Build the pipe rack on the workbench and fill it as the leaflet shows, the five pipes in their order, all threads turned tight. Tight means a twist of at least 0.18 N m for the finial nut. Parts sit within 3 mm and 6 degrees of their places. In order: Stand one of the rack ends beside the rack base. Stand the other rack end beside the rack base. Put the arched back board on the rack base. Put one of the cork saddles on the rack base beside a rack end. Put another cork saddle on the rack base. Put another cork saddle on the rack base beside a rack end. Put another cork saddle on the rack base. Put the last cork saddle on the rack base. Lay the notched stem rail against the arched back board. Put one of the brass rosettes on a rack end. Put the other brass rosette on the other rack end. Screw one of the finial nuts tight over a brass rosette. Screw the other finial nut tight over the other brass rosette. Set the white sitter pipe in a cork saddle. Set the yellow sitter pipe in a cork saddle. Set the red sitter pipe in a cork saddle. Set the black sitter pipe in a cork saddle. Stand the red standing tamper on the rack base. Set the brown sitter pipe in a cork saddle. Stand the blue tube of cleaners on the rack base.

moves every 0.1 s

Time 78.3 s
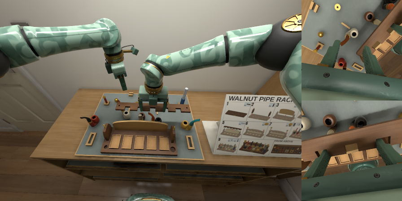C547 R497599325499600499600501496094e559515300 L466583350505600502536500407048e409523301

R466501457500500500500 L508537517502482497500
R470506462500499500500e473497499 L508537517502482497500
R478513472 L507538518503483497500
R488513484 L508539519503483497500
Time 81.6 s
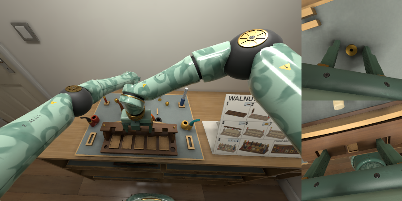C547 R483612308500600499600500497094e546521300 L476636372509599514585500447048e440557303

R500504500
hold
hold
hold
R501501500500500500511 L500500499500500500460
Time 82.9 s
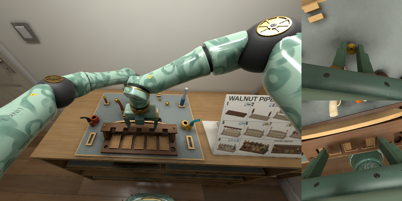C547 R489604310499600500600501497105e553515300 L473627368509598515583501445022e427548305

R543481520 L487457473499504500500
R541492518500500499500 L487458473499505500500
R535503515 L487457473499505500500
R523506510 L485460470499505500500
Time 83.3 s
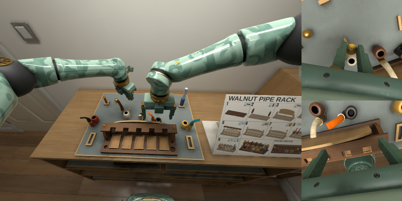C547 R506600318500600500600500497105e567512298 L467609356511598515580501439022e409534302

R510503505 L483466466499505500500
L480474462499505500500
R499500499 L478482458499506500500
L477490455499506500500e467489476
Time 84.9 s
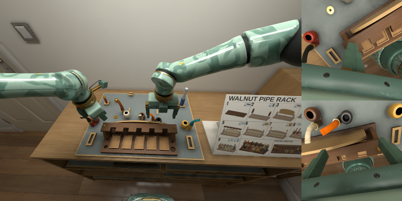C547 R509601320500600500600500497105e569512298 L446601316513599512569500427000e376528278

L499506509501500499540
L499512520502500498540
L498517529503500497530
L498521536504500497500
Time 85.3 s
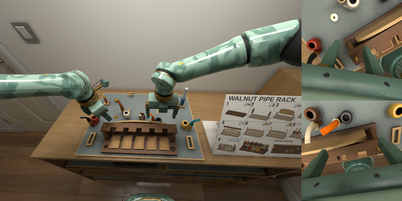C547 R509601320500600500600500497105e569512298 L446606324515598514569499427048e377531280

L498524538504501496500
L498525537505501495500
L498530531505500495500
L498534523504500496500
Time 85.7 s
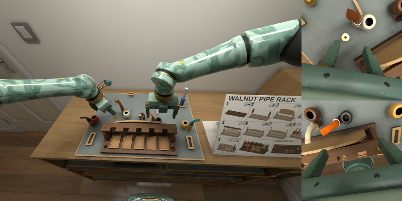C547 R509601320500600500600500497105e569512298 L445618339522596519568499427048e382539284

L499532513504500497500
L500526505503500498500
L500515501
hold
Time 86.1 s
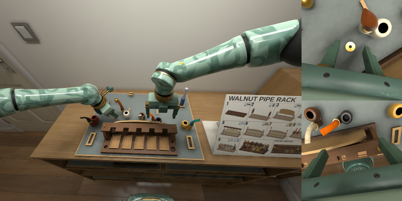C547 R509601320500600500600500497105e569512298 L445629343525594522568499426048e384546285

hold
hold
hold
L500507500
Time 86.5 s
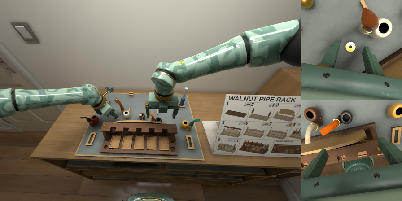C547 R509601320500600500600500497105e569512298 L445629343525594522568499426048e384546285

L501515500
L501517500e505506503
L500514500e504504503
L500508499
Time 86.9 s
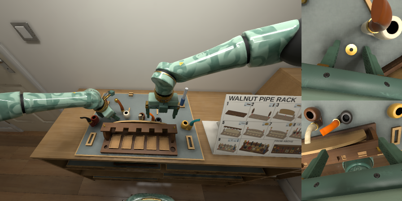C547 R509601320500600500600500497105e569512298 L445636343525594522568499426048e386549286

hold
hold
hold
L500499500500500500460
L500499500500500500460
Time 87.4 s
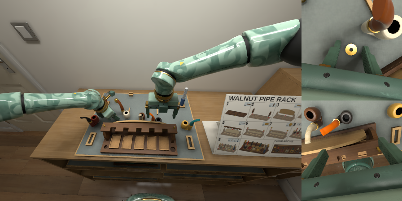C547 R509601320500600500600500497105e569512298 L445636343525594522568499426028e386549286

L500499500501500500460
L500499499501500500490
L500495498500500500490
L500486497500500500490
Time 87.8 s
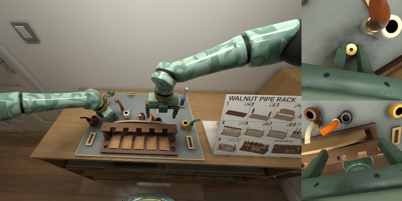C547 R509601320500600500600500497105e569512298 L445634343525594523568500426021e385549286

L500473493
L500460487
L500453483
L501452482
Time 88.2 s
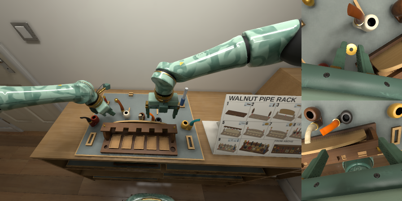C547 R509601320500600500600500497105e569512298 L445617337525594524568500427021e379541282

L500453479
L500455475e487477484
L500466467
L500482457
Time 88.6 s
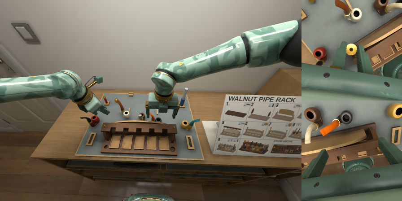C547 R509602320500600500600500497105e569513299 L445601325525594524568500426021e373533274

L500499458
L500511469
L501514481
L501507492
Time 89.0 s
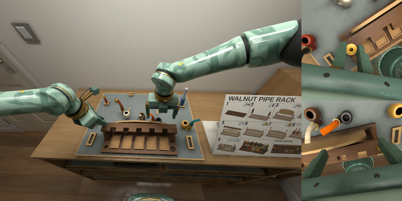C547 R509602320500600500600500497105e569513298 L445605313525594523568500426021e369535268

hold
hold
L500502499
L500504499
L499505500
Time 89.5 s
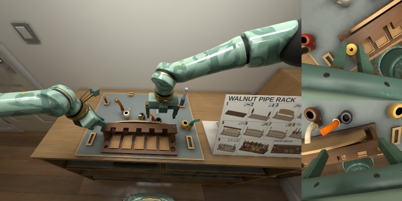C547 R509602320500600500600500497105e569513299 L445606313525594523568500426021e369535268

L499506500
L500507499
L500507499
L500507500
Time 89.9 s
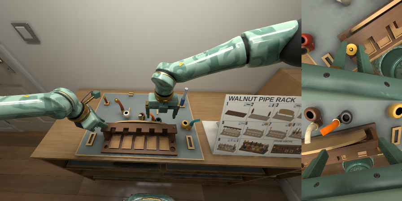C547 R509602320500600500600500497105e569513298 L444609313525594523568500426021e369537268

L500506500
L500505500
L500504499
L500502499
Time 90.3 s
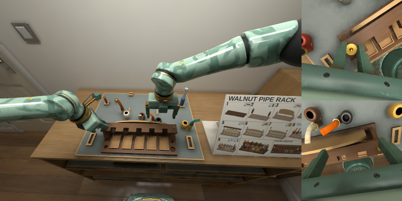C547 R509602320500600500600500497105e569513299 L444611313525594523568500426021e369538269

hold
hold
R500500500500500500460 L500501499499500500510
R500500500500500500460 L500501499499500500507
R500499499500500500460
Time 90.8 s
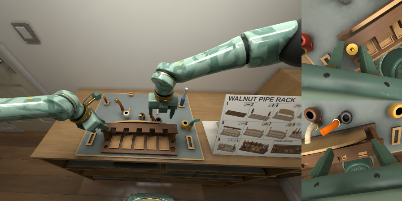C547 R509602320500600500600500497066e569513299 L444611313525594522568499426029e369538269

R500499499500500500482
hold
hold
R501500508 L500497500
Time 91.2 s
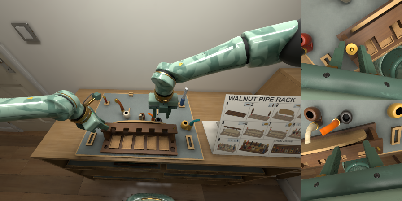C547 R509602320500600500600500497048e569513299 L444611313525594522568499426029e369538269

R502500523501500500500 L498489502499500501500
R502500537503500500500 L495482505496500504500
R503500547504500500500 L491478508492500509500
R504501549504500500500 L488480510490500511500
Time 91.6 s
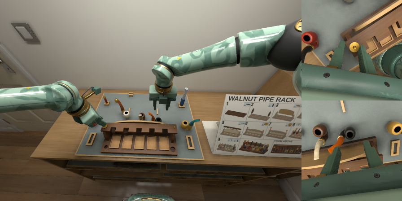C547 R509602335500600503600500497048e566516300 L442605315519597516568499426028e371533271

R504503543503500500500 L485486512489500512500e516480521
R502502529503500500500 L485494513489500511500e517484521
L486502513491500510500
R500499502 L490505509495500507500
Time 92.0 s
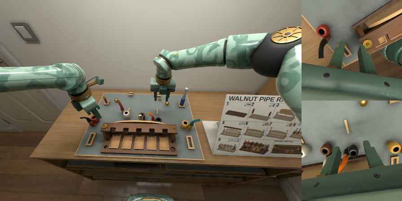C547 R510602347500600506600500497048e562520301 L436601321502600501568499426028e377527279

L495503503498500503500
R500499500
hold
hold
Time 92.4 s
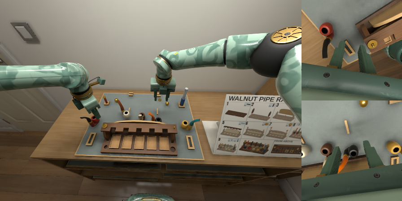C547 R510602348500600506600500497048e562520301 L434602322500600499568500426028e378527281

hold
Re500500500 Le499502500
R500499499e501501501 L500499500e499504500
R500498500e503502501 Le498505500
Re503503501 L501498499
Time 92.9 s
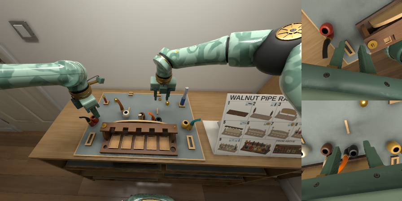C547 R510600347500600506600500497048e562519301 L434600321500600499568500426028e378527280

Re503504501 Le497506500
Re504504502 Le497512500
Re505507502 Le497514501
Re505505502 Le497510500
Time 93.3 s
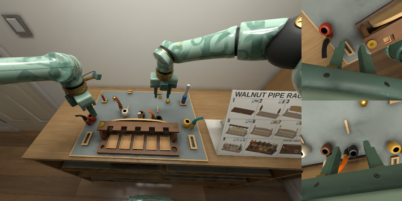C547 R510593344500600506600500497048e564514299 L434593318500600499568500426028e377524277

Re504506502 Le497511501
Re505508502 Le497513501
Re505508502 Le497512501
Re503507502 Le498511501
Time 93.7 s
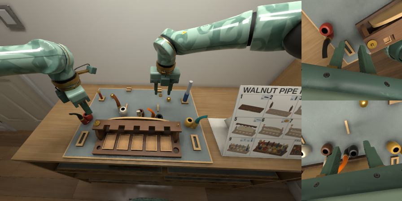C547 R510583340500600507600500497048e566507295 L434583314500600499568500426028e375519273

Re502506501 Le498510501
Re503508502 Le498511501
R500500500e504509502 Le498512502
Re503507501 Le499509502
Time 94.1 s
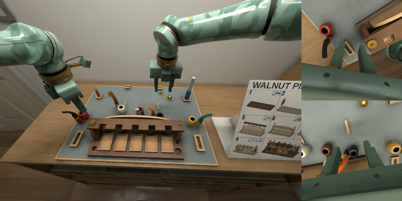C547 R510575336500600506600500497048e568502292 L434575310500600499568500426028e374516270

R500499500 L501500499
Re500504501 Le499506502
hold
R500502499
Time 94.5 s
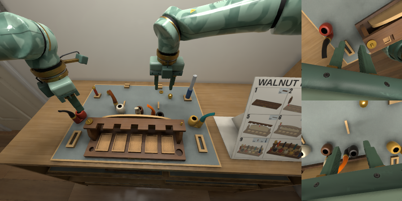C547 R510571334500600506600500497048e568500291 L434572309500600499568500426028e374515269

hold
hold
hold
R501507509501501500500 L501496514500499500521
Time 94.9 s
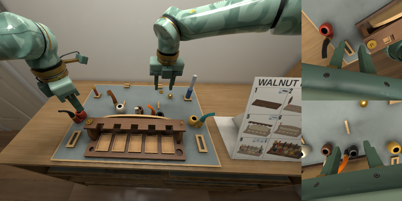C547 R510571334500600506600500497048e568500291 L434572309499600499568500426028e374515268

R501514519 L503493530500498500500
R502522529502500500500 L504495542500496500500
R503526534504500500500 L504498550500495500500
R503527536504500500500 L505499553500494500500
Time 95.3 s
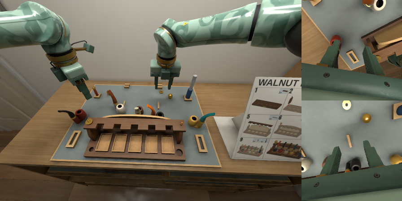C547 R510580346500600510600500496048e564508294 L435569326499600498572499430049e382513278

R503527537504500500500 L505499554501494500500
R503527537505500500500 L505501554501494500500
R503526534505500500500 L505504552501494500500
R503524526 L505514547501494500500
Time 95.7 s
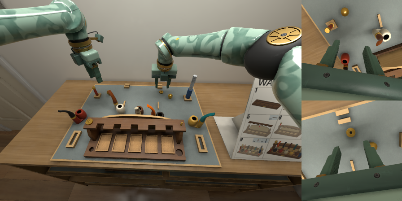C547 R511591360500599514600501496048e555521298 L438570347500600498577499436049e397515291

R502520517503500500500 L504527540502494500500
R500511509 L502541524502494500500
L500548509501494500500e506521506
L500545501501495500500e501519503
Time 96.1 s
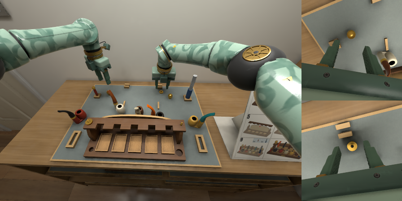C547 R512598367500599517600501496048e552527299 L439584361500600498582499443049e407524297

L500536499
L500520499501499500500
hold
hold
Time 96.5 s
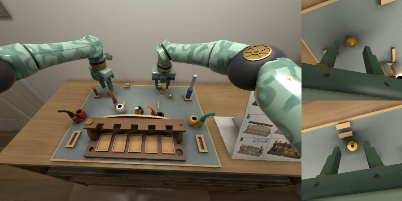C547 R512597367500598517600501496048e552527299 L439597361500600499584499446049e406529298

hold
R500508500 L500508500
R500516500 L500517500
R500517500 L500520500
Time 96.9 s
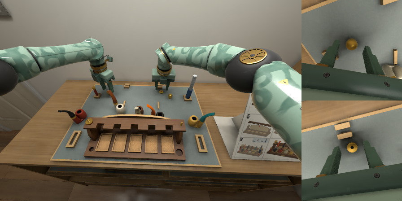C547 R512601367500598517600501496048e551529299 L439600361500600499584499446049e407531298

R500514499 L500516499501500501500
R500507499 L500508499
R500502499 L500502499500500500500
hold
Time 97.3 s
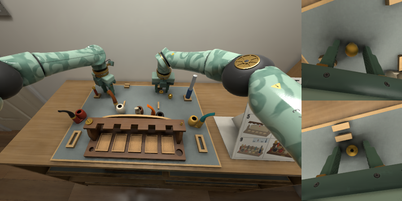C547 R512605367500598518600501496048e551532299 L439605361500600500584500446049e407534298

hold
R500500500499501500460 L500499500500500500460
R500500500499501500460 L500499500500500500460
R500500499500500500466 L500499499500500500460
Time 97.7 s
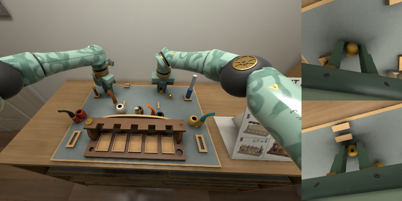C547 R512605367500599517600501495022e550532299 L439605361500600499584500446025e407534298

L501499499500500500475
R500499499 L500498500
R501492497500499500500 L500491500500499500500
R502483492500498500500 L500480499501498500500
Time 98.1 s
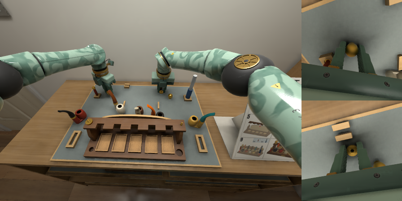C547 R512605367500599517600501496022e551531299 L439604361500600499585500447025e407533298

R503472482500494500500 L500466499501494500500
R503464473500491500500 L500456499500489500500
R504461469500489500500 L500451499499486500500e502472497
R504461468499487500500 L500451497499485500500e503469496
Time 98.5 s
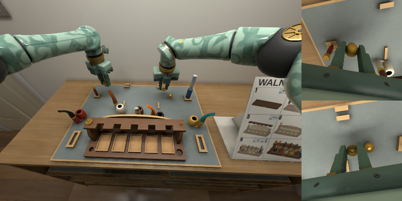C547 R513590357498598518600500509021e563516297 L439586361500600500592500460025e406523297

R505461467499486500500 L501454490500484500500
R505462465499485500500 L502459480500483500500
R505467461499485500500 L502473467500483500500
R505474457499485500500 L503486458500483500500
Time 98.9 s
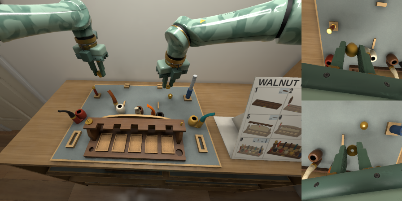C547 R516574341494598517595500530021e575503290 L439569353499600500599501485025e401511291

R506481453499485500500 L503495454499483499500
R507488451499485500500 L503498453499483499500
R507494450499485500500e524487482 L504500452499483500500
R507497449499485500500 L504500452499483500500
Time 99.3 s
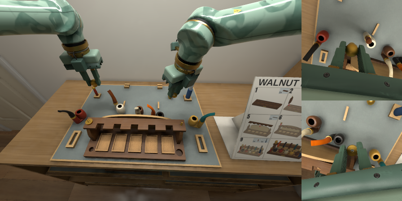C547 R519569320491598515586500551021e587496282 L441568333499600501599501511025e390504281

R507500449499487499500 L504500450499483499500
R506504452499488499500 L504501449499484499500
R505510462499491500500 L504502449499485500500
R504514475499494500500 L504504452499486500500e487500484
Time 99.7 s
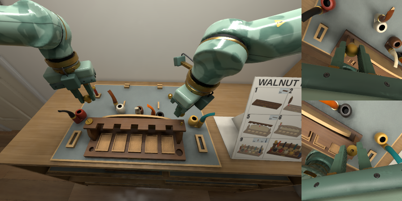C547 R521570302489598514576500565021e595494277 L442568314500600501594500533025e383501271

R502510488 L503510463499489500500
R500503496 L501515476499493500500
L501511487
hold
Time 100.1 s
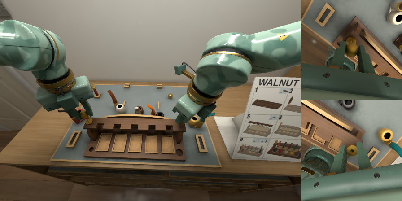C547 R522573298489599512574500567021e595495277 L443573300499600500589501546025e379502269

hold
hold
R500502500500499500500
R500504500
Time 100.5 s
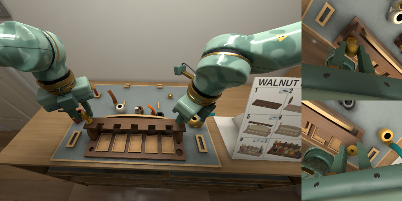C547 R522574298489599512573500568021e595496277 L443573299499600499589501546025e379502269

R501505500
R501506500
R500506500
R500506499
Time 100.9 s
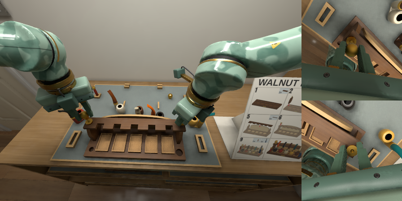C547 R522577298489599512573500568022e595497278 L443573299499600500589501546025e379502269

R500507499
R500508500
R500506500
R500504499
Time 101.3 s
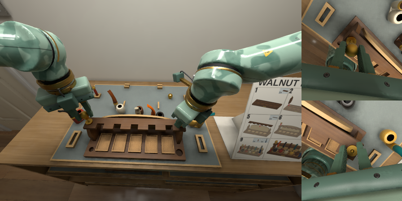C547 R522580298489599512573500568021e595498280 L443573299499600499589501546025e379502269

hold
hold
R500500500500500501510
R500500500500500501507
hold
